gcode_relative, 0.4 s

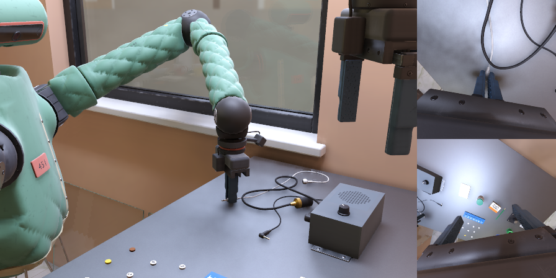R 683 -565 1239, 0 0 -100, 0 -100 0, 110. L 606 -53 914, 0 0 -100, 24 -97 0, 7. Camera 471 -983 1361, 8 95 -30, 100 -8 0

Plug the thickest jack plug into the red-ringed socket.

T2 G91 G1 X-4.9 Y-23.9 Z4.6 A0.1 B0.1 C13.6 S0.0
